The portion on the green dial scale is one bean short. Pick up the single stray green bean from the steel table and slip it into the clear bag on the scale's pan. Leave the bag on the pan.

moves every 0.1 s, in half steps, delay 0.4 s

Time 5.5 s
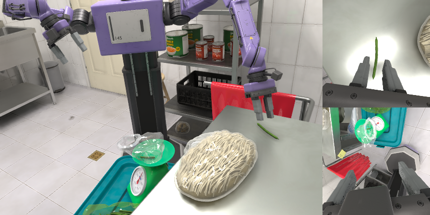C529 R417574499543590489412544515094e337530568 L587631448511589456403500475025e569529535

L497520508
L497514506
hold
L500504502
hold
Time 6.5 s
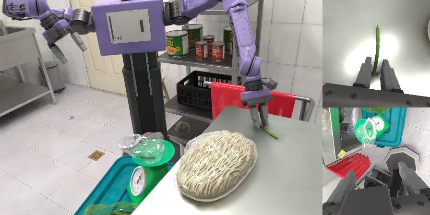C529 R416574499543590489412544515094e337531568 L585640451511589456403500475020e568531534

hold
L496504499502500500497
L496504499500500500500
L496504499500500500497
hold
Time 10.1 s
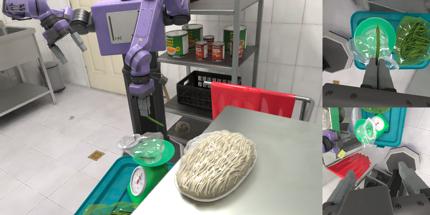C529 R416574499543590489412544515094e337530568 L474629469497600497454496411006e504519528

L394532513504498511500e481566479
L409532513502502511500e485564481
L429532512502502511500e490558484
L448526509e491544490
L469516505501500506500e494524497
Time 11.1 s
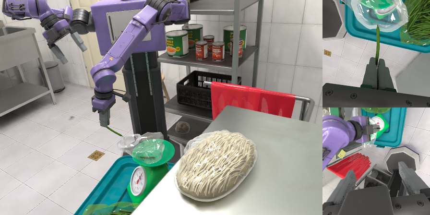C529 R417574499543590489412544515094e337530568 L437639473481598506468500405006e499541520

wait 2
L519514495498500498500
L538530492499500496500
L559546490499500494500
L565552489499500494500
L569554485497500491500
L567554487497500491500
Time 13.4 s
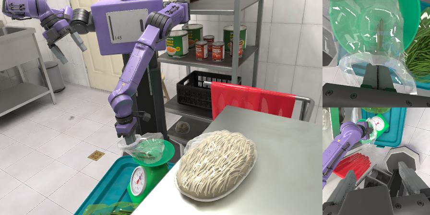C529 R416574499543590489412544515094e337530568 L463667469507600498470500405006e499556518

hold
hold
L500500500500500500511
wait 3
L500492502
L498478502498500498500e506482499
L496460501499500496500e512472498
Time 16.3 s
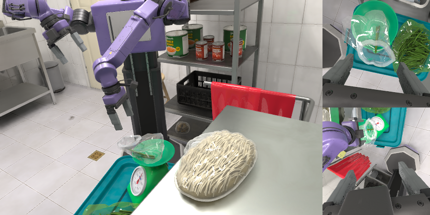C529 R416574499543590489412544515094e337530568 L459635470518598494469500405093e501536520

hold
hold
hold
hold
hold
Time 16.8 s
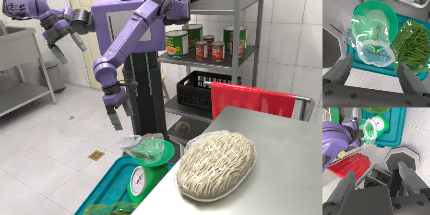C529 R416574499543590489412544515094e337530568 L459635470518598494469500405093e501536520

done
